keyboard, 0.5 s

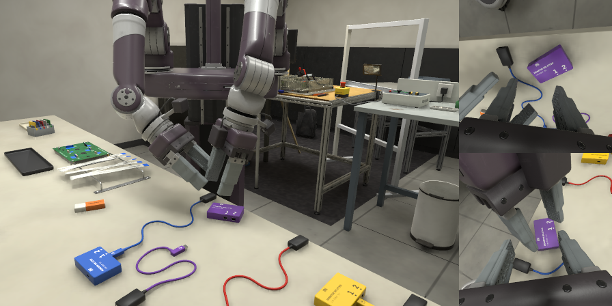R -48 263 645, 73 66 -19, -26 2 -96, 67. L -20 269 623, -30 95 -4, 45 11 -89, 55. Camera 344, 0 31 95, 100 -1 0

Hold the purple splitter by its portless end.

R> d16 f15 s13 L> d9 r30 w1 i10 q46 j6
